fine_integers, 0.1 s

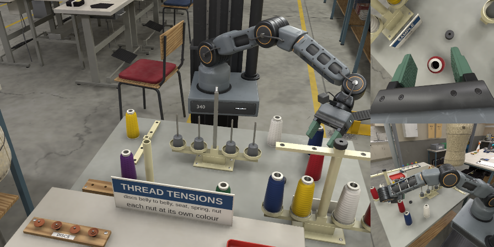R 558 355 941, 51 -49 -71, -70 -72 0, 62. Camera 1496 58 1566, -84 -11 -53, -12 99 -2
55808,35505,94145,24718,-10020,10189,6160

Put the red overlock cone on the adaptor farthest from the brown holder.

55831,35486,93421,24770,-9931,10207,6160
